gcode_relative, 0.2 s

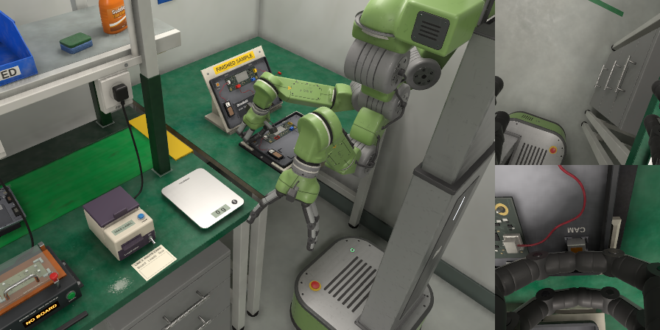R 516 143 780, 28 1 -96, 1 100 2, 0, tips 18 -6 127, 18 5 127, -18 5 131, -18 -5 130. L 55 507 968, -3 38 -93, 93 34 11, 126, tips 18 74 147, 18 -74 147, -18 -74 147, -18 74 147. Base. Camera -350 1060 1746, 52 -55 -65, -71 -71 3

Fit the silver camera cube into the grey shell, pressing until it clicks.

T1 G91 G1 X-0.2 Y0.0 Z4.8
